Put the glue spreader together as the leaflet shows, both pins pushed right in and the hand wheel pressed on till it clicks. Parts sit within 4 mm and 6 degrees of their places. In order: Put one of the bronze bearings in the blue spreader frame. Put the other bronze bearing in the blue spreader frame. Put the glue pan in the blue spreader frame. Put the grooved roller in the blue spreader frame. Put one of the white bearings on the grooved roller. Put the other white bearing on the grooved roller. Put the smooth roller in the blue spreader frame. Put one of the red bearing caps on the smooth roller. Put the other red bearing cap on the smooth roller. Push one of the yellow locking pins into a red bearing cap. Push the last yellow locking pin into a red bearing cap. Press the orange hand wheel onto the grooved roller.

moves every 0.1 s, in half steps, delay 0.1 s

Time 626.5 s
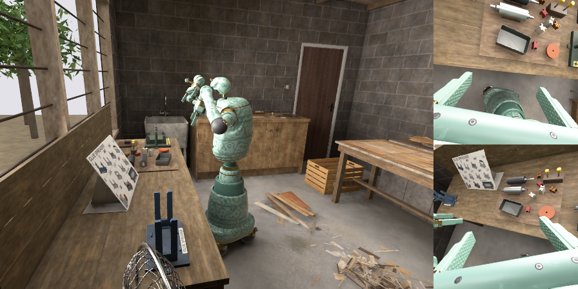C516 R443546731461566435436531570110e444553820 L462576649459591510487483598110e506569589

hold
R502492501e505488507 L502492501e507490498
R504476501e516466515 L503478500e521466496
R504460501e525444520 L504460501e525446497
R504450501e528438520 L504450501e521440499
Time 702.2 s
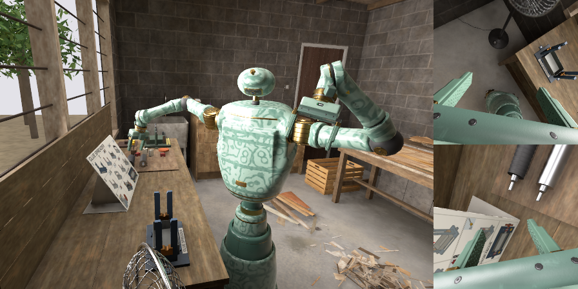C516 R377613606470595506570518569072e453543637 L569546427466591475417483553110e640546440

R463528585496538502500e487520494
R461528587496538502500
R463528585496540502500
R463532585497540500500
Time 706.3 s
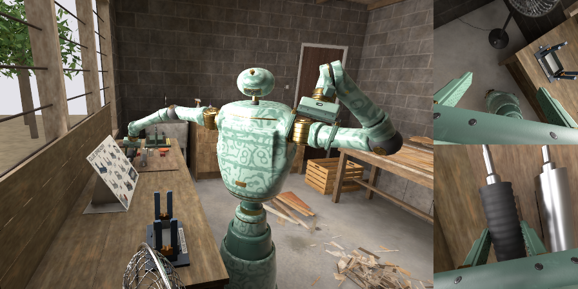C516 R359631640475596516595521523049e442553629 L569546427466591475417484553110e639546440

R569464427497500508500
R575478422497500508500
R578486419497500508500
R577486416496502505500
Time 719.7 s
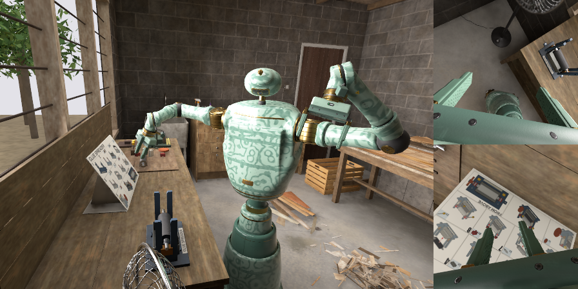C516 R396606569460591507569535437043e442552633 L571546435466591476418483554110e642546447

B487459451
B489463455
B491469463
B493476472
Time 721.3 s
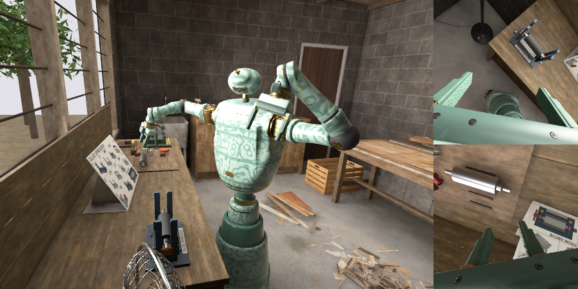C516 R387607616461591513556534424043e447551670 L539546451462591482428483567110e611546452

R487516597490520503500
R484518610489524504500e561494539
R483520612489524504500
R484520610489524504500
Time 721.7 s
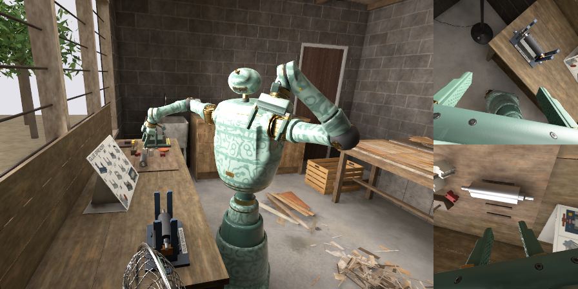C516 R384610634461591512544530416043e456549676 L539546451462591482428483567110e611546452

R484520613489524504500
R484518610486522504500e543506519
R484518610483522505500e534514515
R482518609483522505500e527516511
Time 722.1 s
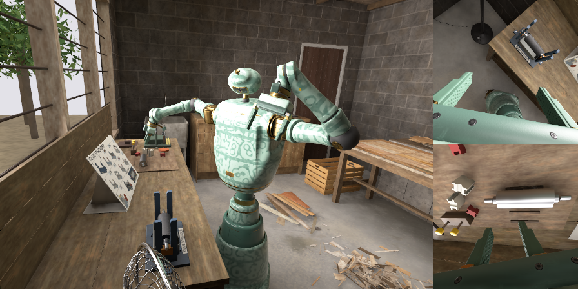C516 R380614657461591510529523407043e465549680 L539546451462591482428483567110e611546452

R482520609482522503500e515518507
R484520607482522503500e508520503
R484520607482522503500e500528500
R482522603482520503500
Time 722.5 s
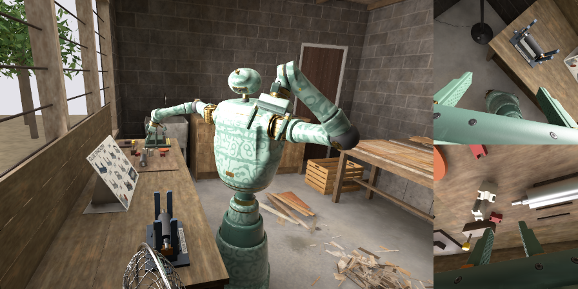C516 R376619683459591503511508401043e468554682 L539546451462591482428483567110e611546452

R481526592485518503500
R483534560490512503500
R486536527496506502500
R492524507
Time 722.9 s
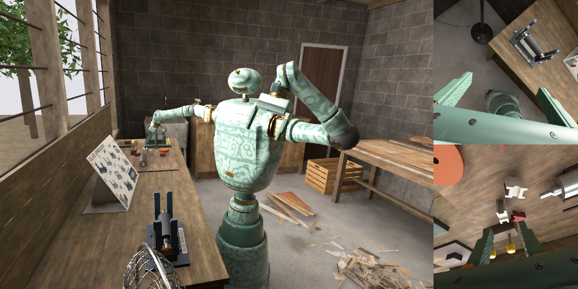C516 R372626697458591499502500400043e463560680 L539546452462591481428483567110e611546452

R497508500
hold
hold
hold
hold
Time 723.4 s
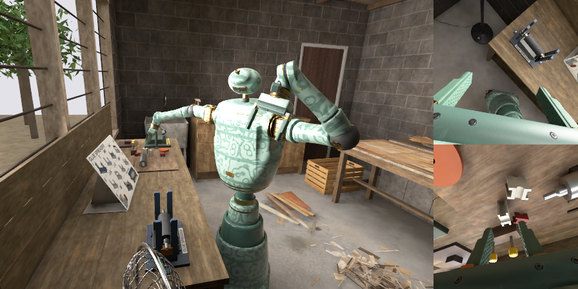C516 R372627697458591500501500400043e463560679 L539546451462591481428483567110e611546452

R500500500
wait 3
R487512500499498502500
R478528503
R475542503500496500500
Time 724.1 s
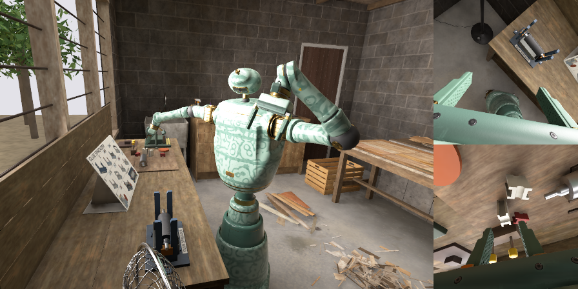C516 R370629697457590499502500400043e461561679 L540546451462591481428483567110e611546452

R479548504
R485540503
R492530501502500501500
R496524502
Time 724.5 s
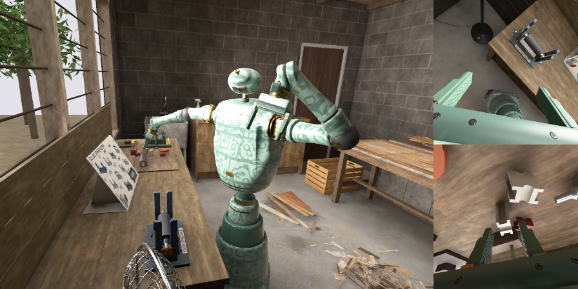C516 R366639697458591498504500400043e453566673 L539546451462591482428483567110e611546452

R496520502
R497512500
hold
R500500500
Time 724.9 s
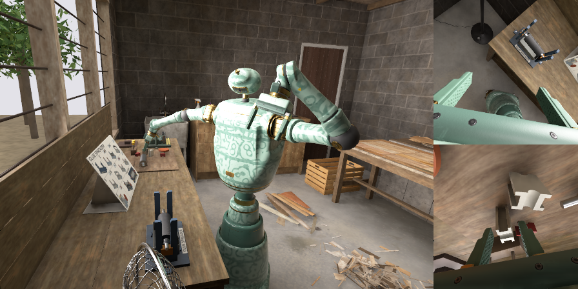C516 R366643697458591498504500400043e451567672 L539546451462591481428483567110e611546452

R500500500500500500460
R500500500500500500460
R500498500500500500462
hold
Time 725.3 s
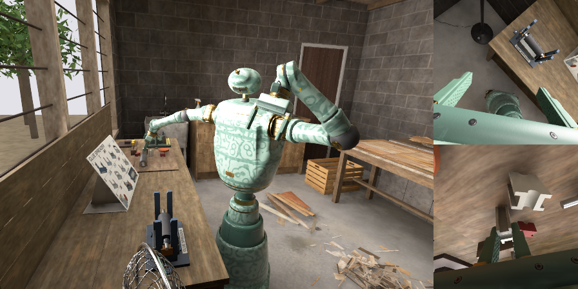C516 R366643697458591498504500400020e451567672 L539546451462591481428483567110e611546452

hold
hold
R500476500
R502452497
R507428485
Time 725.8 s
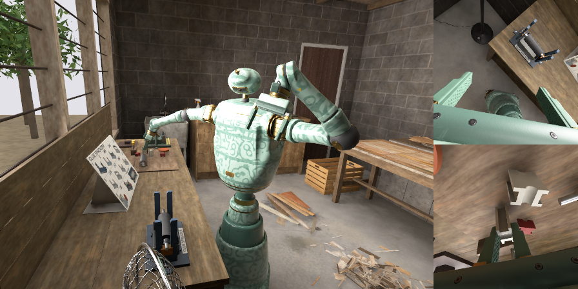C516 R366638697458591499504500400021e453565673 L539546452462591481427484567110e611546452

R509416466
R513430436497498500500e543472526
R518458407e544478522
R520478391497498500500e533480516
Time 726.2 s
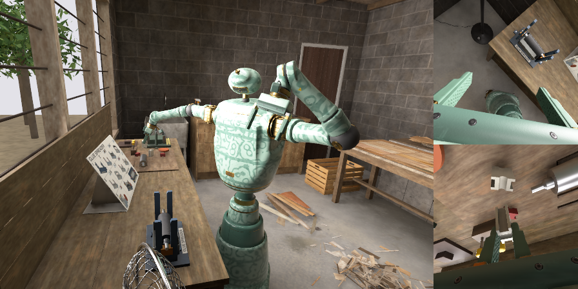C516 R368624685457590498504500400021e461558679 L539546452462591481427484567110e611546452

R523484385498496499500e518480509
R524486383e509484505
R524488383498496499500
R523488385497496500500
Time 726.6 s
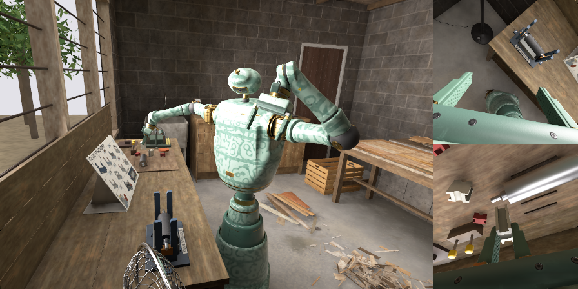C516 R373620662458591497506500400021e464554680 L539546451462591481427484567110e611546452

R523488385496496499500
R523486385
R524486386498496499500e476500488
R524486386
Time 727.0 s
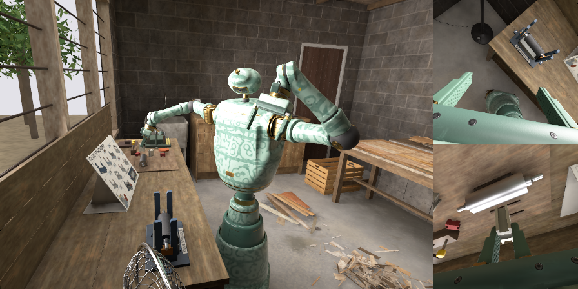C516 R377618641458591495508498400021e462552679 L539546452462591481427484567110e611546452

R523484388497496500500
R524484386
R528484387498496499500
R529484390
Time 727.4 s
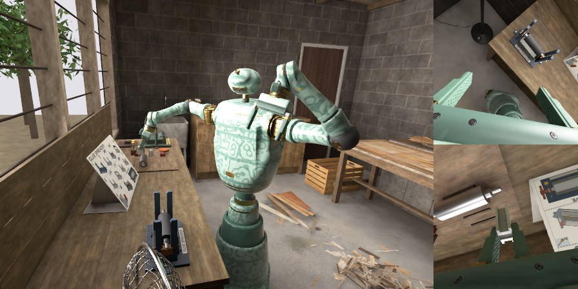C516 R384615615459591493511498401021e451552673 L539546452462591481427483567110e611546452

R530484388500496500500
R532484390
R534486389497496500500
R536486391
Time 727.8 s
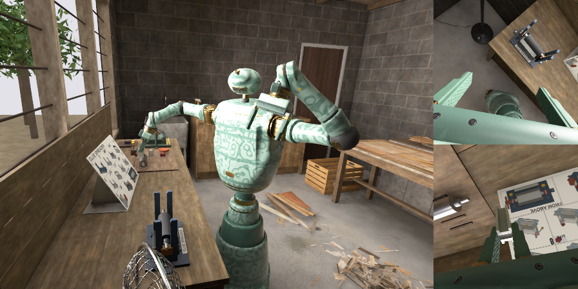C516 R391612592459591492513497401021e439554663 L539546451462591481427484567110e611546452

R536484391500498500500
R538484392500496500500e438510417
R540484392
R541482394499496502500
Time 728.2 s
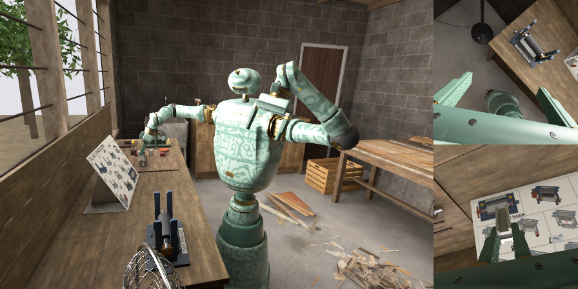C516 R399609570459591491515497401021e427557646 L539546451462591481427484567110e611546452

R543484394
R543484394500496500500
R546484394
R548484398
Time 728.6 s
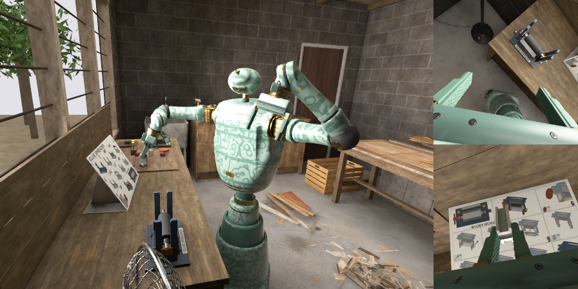C516 R407606551460591491518498402021e420557630 L539546451462591481427484567110e611546452

R550484399499498502500
R550486399499496502500
R553486399500496500500
R553484399500496500500
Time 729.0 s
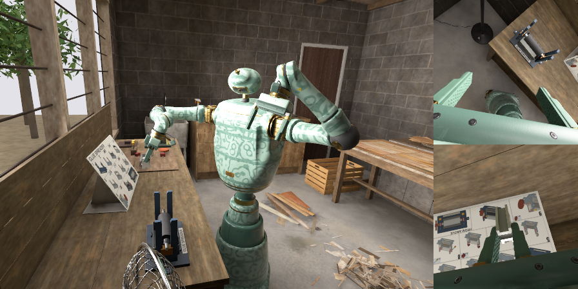C516 R419603527460591490519498402021e418554600 L539546451462591481427484567110e611546452

R554484400
R554484400499496502500
R554484400
R554484400500496500500
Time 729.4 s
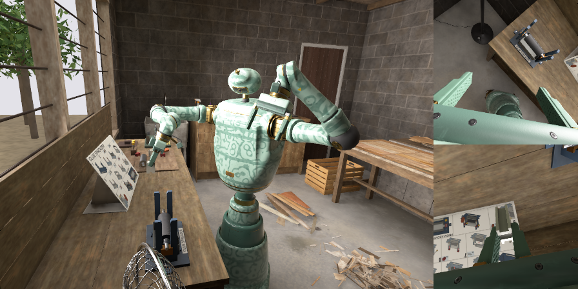C516 R428601508460591490521499402021e422551583 L539546451462591481427484567110e611546452

R554484400
R554484400499496502500
R551484400
R550484405499496502500
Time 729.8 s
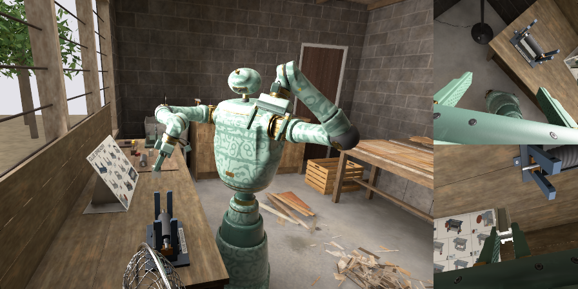C516 R441597485460591490523500403021e437548557 L539546451462591481427484567110e611546452

R548486411
R536500432
R521514458
R507512482
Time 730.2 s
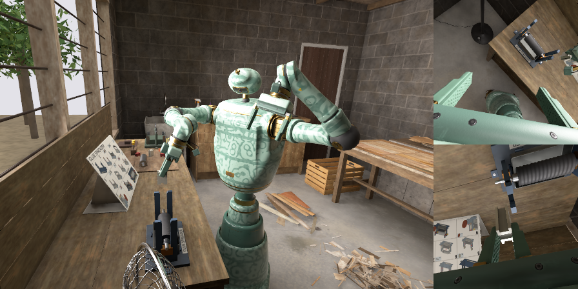C516 R449597470460591490524500403021e450549545 L540546451462591481427483567110e611546452

R501504496498498499500
R499500502
hold
hold
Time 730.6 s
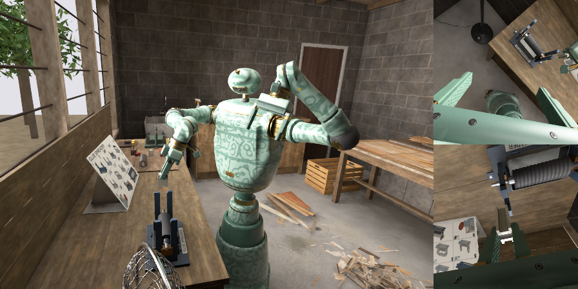C516 R449598470460591489525499403021e451550544 L539546451462591481428483567110e611546452

hold
hold
hold
R500498503
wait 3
R502508494500500500507
R504518485
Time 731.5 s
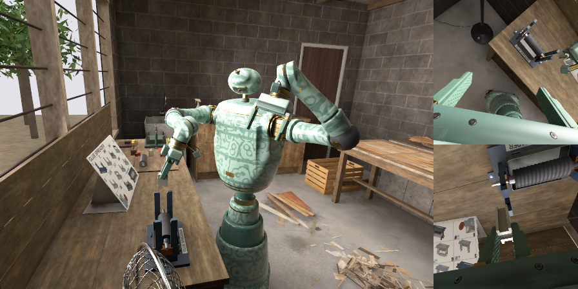C516 R449598469460591489525499403021e451550544 L539546451462591481428483567110e611546452

R506524487
R505522491500500500500
R502522497
R500526500
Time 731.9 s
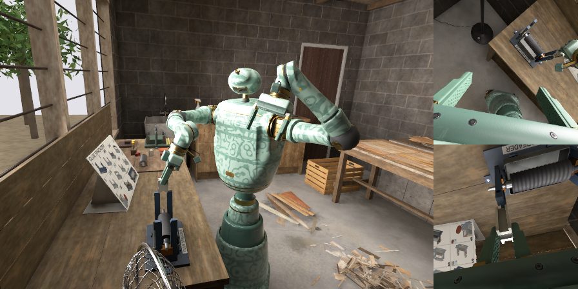C516 R450603467460591489524499403021e453553543 L539546451462591481427483567110e611546452

R500540500
R500558500
R502572501
R502574501
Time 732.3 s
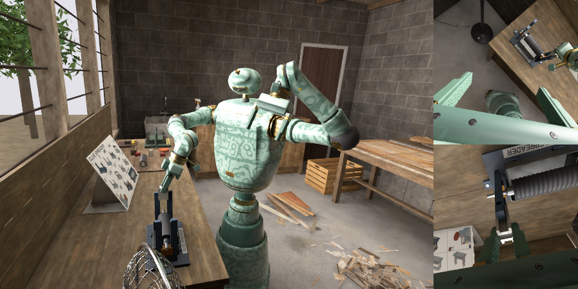C516 R450613467460591490524500403021e454558542 L539546451462591481428483567110e611546452

R502566501
R500554500
R500538500
R502524501
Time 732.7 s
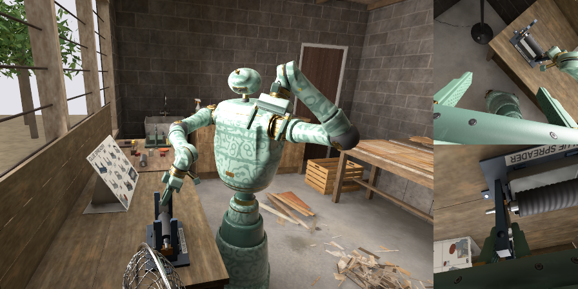C516 R450627467460591490524500403021e456567542 L539546451462591481428483567110e611546452

R502510501
hold
hold
R500500500
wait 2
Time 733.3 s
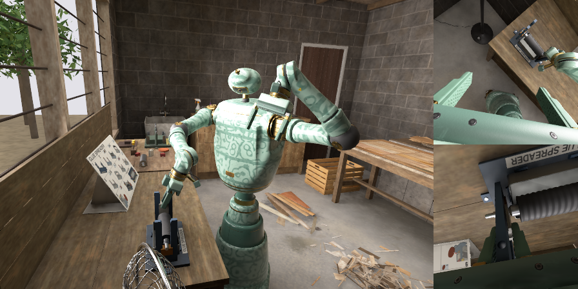C516 R450628467460591490524499403021e456567542 L539546451462591481428483567110e611546452

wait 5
R500500500500500500510
R500500500500500500509
hold
hold
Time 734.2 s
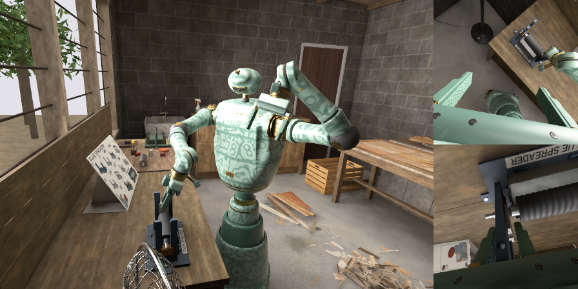C516 R450628467460591490524499403030e456568542 L539546451462591482427483567110e611546452

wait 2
R502494501
R502474501
R500446503
R499418504
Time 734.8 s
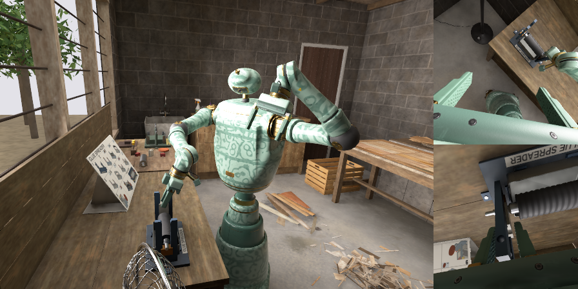C516 R450623467460591489524499403030e455565542 L539546451462591482428483567110e611546452

R494402513501498498513
R487410538504496498500
R476432568507492498500
R469466593508490496500
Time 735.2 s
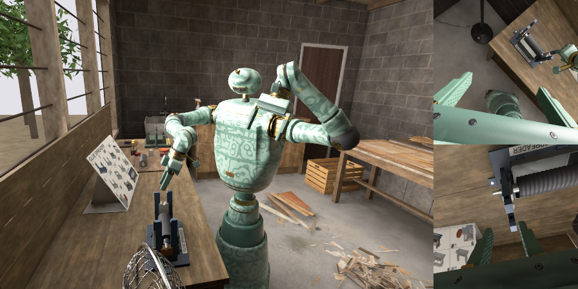C516 R448605474461592490528501404043e446555548 L540546451462591482428483567110e611546452

R464494607508488496500
R463510611509488495500
R463514611509486495500
R463514611509486495500
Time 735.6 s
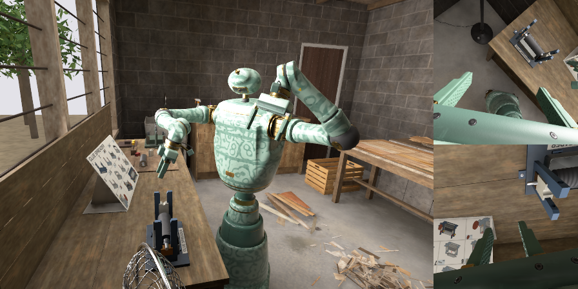C516 R440605496465593490537504407043e429554566 L539546451462591482428483567110e611546452

R462514613511488496500
R463514611511488496500
R464516612511486496500
R464516612509486495500
